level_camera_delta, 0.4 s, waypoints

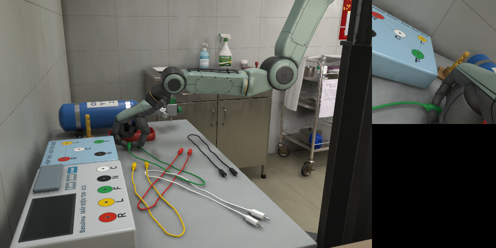R -186 375 991, -9 100 -2, -99 -9 15, 2, tips 23 40 129, 24 68 131, 8 53 80, -13 49 71. Base. Camera 385, 0 29 96, 100 0 0

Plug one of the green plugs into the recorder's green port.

R535495510500491500498t500503499i501497499r500499500
